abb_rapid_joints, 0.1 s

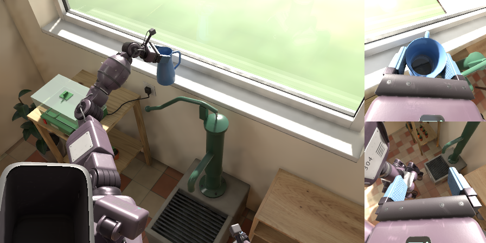R joints 75 43 -9 125 -65 89 -21, 499 -63 1147, -32 78 -54, 92 39 2, 94. L joints -16 80 67 65 -79 57 -30, 492 884 1132, 85 20 -49, 22 -97 -2, 74. Torso joints 137. Camera 352 -381 2127, 11 63 -77, 98 -22 -5
T_ROB_R: MoveAbsJ [75.1,42.5,-9.1,124.8,-64.6,88.6,-20.7], vmax, fine, tool0;
T_ROB_R: g_MoveTo 94.0;
T_ROB_L: MoveAbsJ [-15.8,79.9,66.8,65.5,-79.4,56.5,-30.4], vmax, fine, tool0;
T_ROB_L: g_MoveTo 74.5;
Set_torso [136.6];

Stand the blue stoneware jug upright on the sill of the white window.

T_ROB_R: MoveAbsJ [74.8,42.6,-8.9,124.8,-64.4,88.7,-20.9], vmax, fine, tool0;
T_ROB_L: MoveAbsJ [-10.3,85.6,56.0,58.4,-78.6,50.4,-28.5], vmax, fine, tool0;
T_ROB_L: g_MoveTo 64.4;
